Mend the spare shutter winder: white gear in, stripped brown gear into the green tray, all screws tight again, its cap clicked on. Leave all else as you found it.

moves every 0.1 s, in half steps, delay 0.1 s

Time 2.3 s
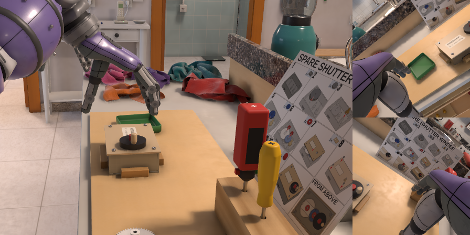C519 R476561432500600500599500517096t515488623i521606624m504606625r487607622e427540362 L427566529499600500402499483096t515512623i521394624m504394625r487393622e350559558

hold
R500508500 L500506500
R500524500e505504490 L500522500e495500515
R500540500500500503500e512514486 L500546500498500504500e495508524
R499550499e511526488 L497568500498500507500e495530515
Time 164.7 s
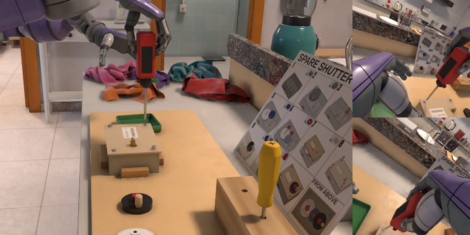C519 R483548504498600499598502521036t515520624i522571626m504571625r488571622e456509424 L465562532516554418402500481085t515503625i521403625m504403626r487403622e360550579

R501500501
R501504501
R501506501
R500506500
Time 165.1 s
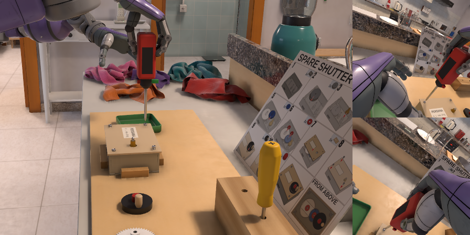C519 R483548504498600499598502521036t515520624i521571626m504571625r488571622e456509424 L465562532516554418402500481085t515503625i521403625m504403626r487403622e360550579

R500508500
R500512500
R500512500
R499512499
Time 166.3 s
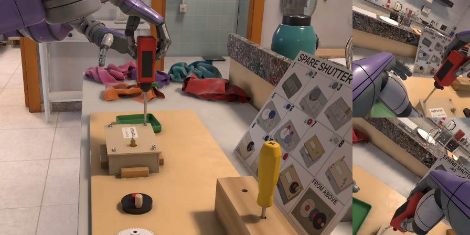C519 R483550504499600500598501521036t515521624i521571626m504571625r488571622e457510423 L464562532516554418402500481085t515503625i521403625m504403626r487403622e360550579

hold
hold
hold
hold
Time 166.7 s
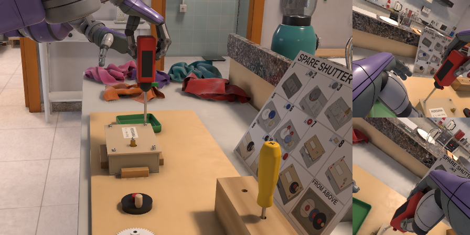C519 R483550504499600500598501521036t515521624i521571626m504571625r488571622e457510423 L464562532516554418402500481085t515503625i521403625m504403626r487403622e360550579

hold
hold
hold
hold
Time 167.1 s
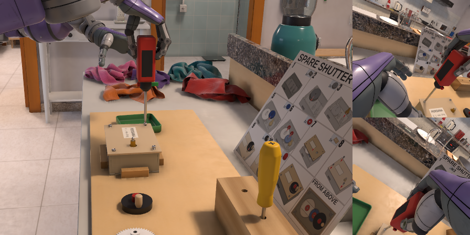C519 R483550504499600500598501521036t515521624i521571626m504571625r488571622e457510423 L464562532516554418402500481085t515503625i521403625m504403626r487403622e360550579

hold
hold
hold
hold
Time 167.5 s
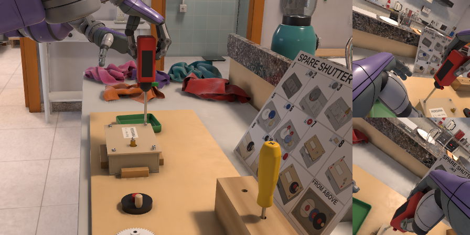C519 R483550504499600500598501521036t515520624i521571626m504571625r488571622e457510423 L464562532516554418402500481085t515503625i521403625m504403626r487403622e360550579

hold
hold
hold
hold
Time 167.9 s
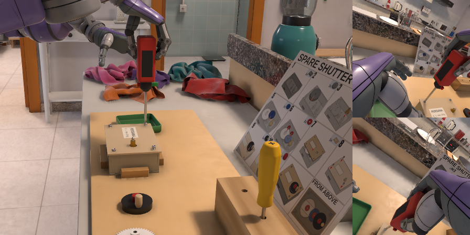C519 R483550504499600500598501521036t515520624i521571626m504571625r488571622e457510423 L464562532516554418402500481085t515503625i521403625m504403626r487403622e360550579

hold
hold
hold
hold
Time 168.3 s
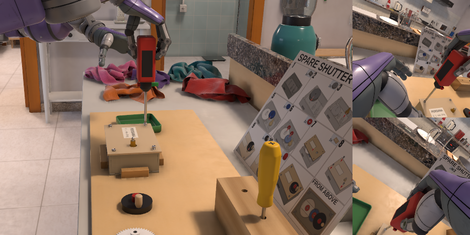C519 R483550504499600500598501521036t515520624i521571626m504571625r488571622e457510423 L464562532516554418402500481085t515503625i521403625m504403626r487403622e360550579

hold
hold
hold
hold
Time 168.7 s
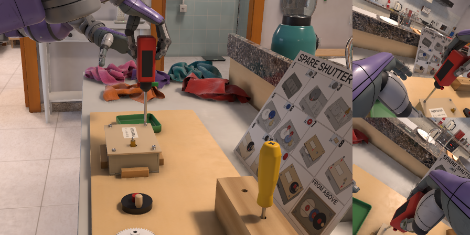C519 R483550504499600500598501521036t515520624i521571626m504571625r488571622e457510423 L464562532516554418402500481085t515503625i521403625m504403626r487403622e360550579

R501512499
hold
hold
R500512500
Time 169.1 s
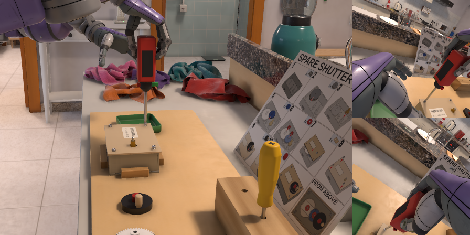C519 R483550504499600500598501521036t515520624i521571626m504571625r488571622e457510423 L464562532516554418402500481085t515503625i521403625m504403626r487403622e360550579

hold
hold
hold
hold
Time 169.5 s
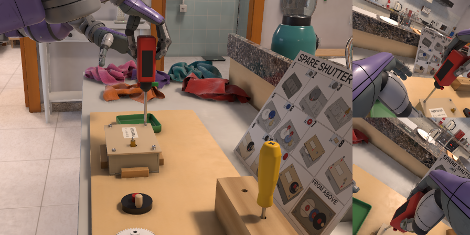C519 R483550504499600500598501521036t515520624i521571626m504571625r488571622e457510424 L464562532516554418402500481085t515503625i521403625m504403626r487403622e360550579

hold
hold
hold
hold
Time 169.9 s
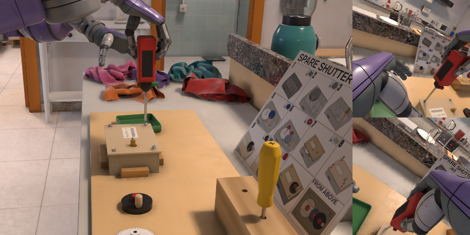C519 R483550504499600500598501521036t515520624i521571626m504571625r488571622e457510424 L464562532516554418402500481085t515503625i521403625m504403626r487403622e360550579

hold
hold
R500508500
R500496500
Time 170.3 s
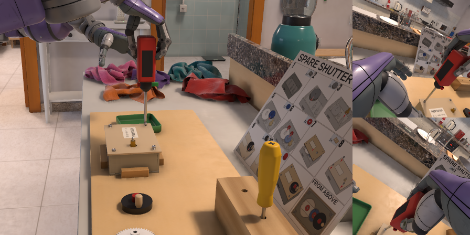C519 R483550504499600500598501521036t515520624i521571626m504571625r488571622e457510424 L464562532516554418402500481085t515503625i521403625m504403626r487403622e360550579

R496482498
R475470493
R447466489
R420478483
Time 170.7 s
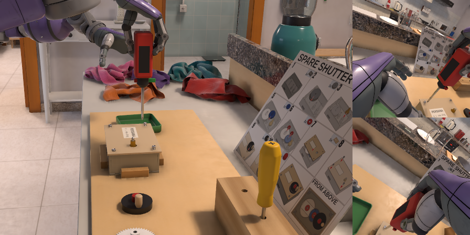C519 R480546503498600499598502521036t515521624i521571626m504571625r488571622e456508423 L465562532516554417402500481085t515503625i521403625m504403626r487403622e360550579

R410492481
R426508484
R450516489
R475514493500500503500
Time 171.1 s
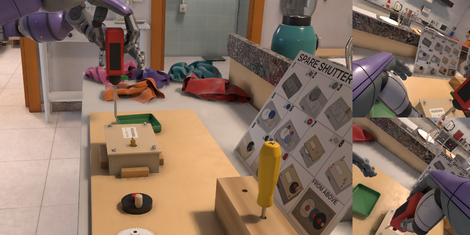C519 R464546500499600500598501521036t515520624i521571626m504571625r488571622e456505421 L465562532516554417402500481085t515503625i521403625m504403626r487403622e360550579

hold
hold
hold
R500502503
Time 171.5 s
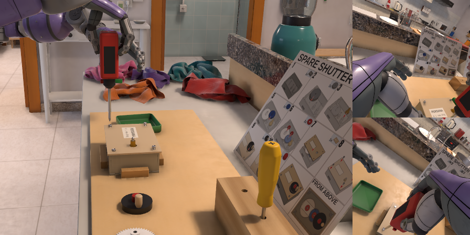C519 R462547499498600500598502521036t515520624i521571626m504571625r488571622e456506420 L465562532516554418402500481085t515503625i521403625m504403626r487403622e360550579

R501506504
R501506501
R500506500
R500508500
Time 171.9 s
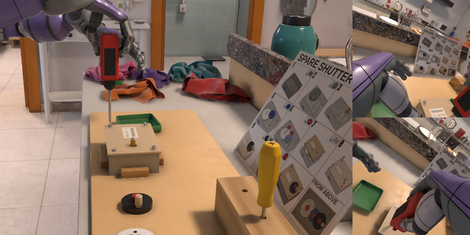C519 R462549500497600500598503521036t515520624i521571626m504571625r488571622e456506421 L465562532516554418402500481085t515503625i521403625m504403626r487403622e360550579

R500512500
R500512500
R500512500
hold
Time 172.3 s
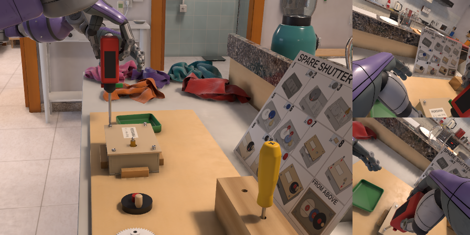C519 R462550500498600500598502521036t515521624i521571626m504571625r488571622e456507421 L465562532516554418402500481085t515503625i521403625m504403626r487403622e360550579

hold
hold
hold
hold
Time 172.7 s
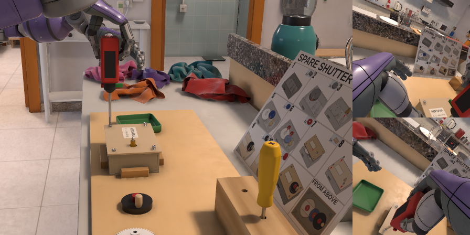C519 R462550500498600500598502521036t515521624i521571626m504571625r488571622e456507421 L464562532516554418402500481085t515503625i521403625m504403626r487403622e360550579

hold
hold
hold
hold
